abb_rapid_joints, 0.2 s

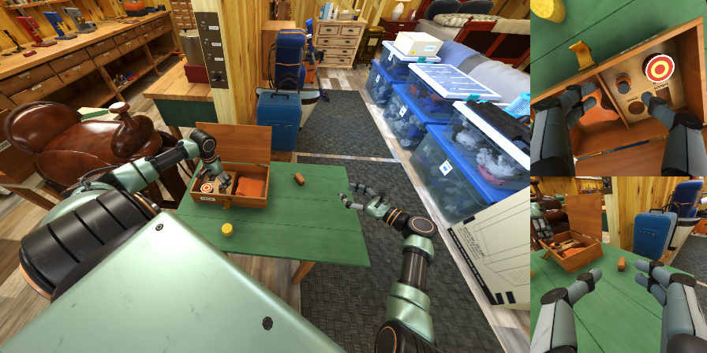R joints 24 -4 69 70 -71 9, 619 9 197, 33 91 -26, 94 -34 -1, 46, tips 0 -32 145, 12 30 146, -12 31 147. L joints -7 61 99 61 -85 -82, 403 501 126, 4 -2 -100, -1 100 -2, 63, tips 0 41 145, 12 -39 146, -12 -39 147. Torso joints 749. Base. Camera 112 50 757, 53 36 -77, 57 -82 0
T_ROB_R: MoveAbsJ [23.9,-3.7,69.4,69.7,-70.7,9.4], vmax, fine, tool0;
T_ROB_R: g_MoveTo 45.8;
T_ROB_R: Set_thumb [0.0,-32.2,145.4];
T_ROB_R: Set_index [11.5,30.3,146.5];
T_ROB_R: Set_middle [-11.5,31.0,146.8];
T_ROB_L: MoveAbsJ [-7.1,61.2,98.8,61.4,-85.1,-81.6], vmax, fine, tool0;
T_ROB_L: g_MoveTo 63.3;
T_ROB_L: Set_thumb [0.0,40.9,145.3];
T_ROB_L: Set_index [11.5,-39.4,146.2];
T_ROB_L: Set_middle [-11.5,-39.5,146.6];
Set_torso [749.0];
Set_base [0.0,0.0,0.0];

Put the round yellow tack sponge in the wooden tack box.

T_ROB_R: MoveAbsJ [23.9,-3.7,69.4,69.7,-70.7,9.5], vmax, fine, tool0;
T_ROB_R: g_MoveTo 46.4;
T_ROB_R: Set_thumb [0.0,-33.0,145.2];
T_ROB_R: Set_index [11.5,31.0,146.7];
T_ROB_R: Set_middle [-11.5,30.8,146.9];
T_ROB_L: MoveAbsJ [-12.9,62.8,107.5,60.1,-85.3,-55.8], vmax, fine, tool0;
T_ROB_L: g_MoveTo 65.2;
T_ROB_L: Set_thumb [0.0,41.9,145.3];
T_ROB_L: Set_index [11.5,-40.4,146.1];
T_ROB_L: Set_middle [-11.5,-40.7,146.6];
Set_base [-0.2,0.1,0.0];
